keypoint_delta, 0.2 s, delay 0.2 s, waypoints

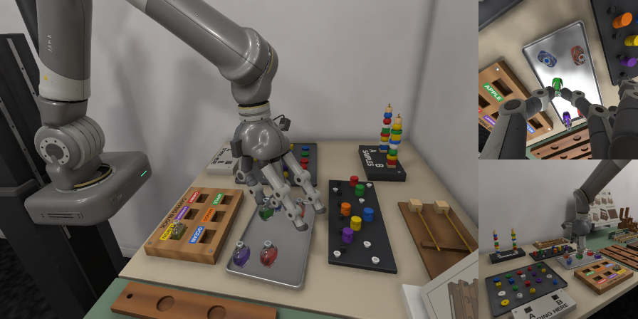R 22 315 460, 4 100 -4, 69 -6 -73, 6, tips 0 -17 175, 30 110 168, 0 13 178, -30 110 169. Base. Camera 391, -5 43 90, 99 11 0

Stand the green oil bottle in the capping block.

R435478552504499493504500515t500514494i500489507m500479490r500493504 B500500501
